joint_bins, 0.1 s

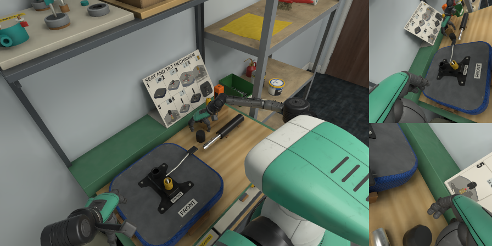R joints 82 52 -84 74 94 -48 -17, 625 -268 110, -1 0 -100, 83 56 -1, 71, tips 15 4 125, 23 90 126, 6 90 126, -10 40 66, -21 39 59. L joints 95 96 -50 116 121 -89 -16, 343 338 418, 1 0 -100, -70 71 -1, 96, tips 15 12 123, 21 -106 124, 4 -106 125, -13 -107 122, -28 -104 102. Torso joints 271. Base. Camera -8 368 1027, 55 -46 -69, -69 -72 -8

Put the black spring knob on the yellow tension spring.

125 125 129 122 130 130 123 190 128 128 128 128 128 128 128 128 128 128 128 128 128 128 128 128 128 128 128 128 128 128 255 128 128 128 128 128 128 128 128 128 128 128 128 128 128 128 128 128 128 128
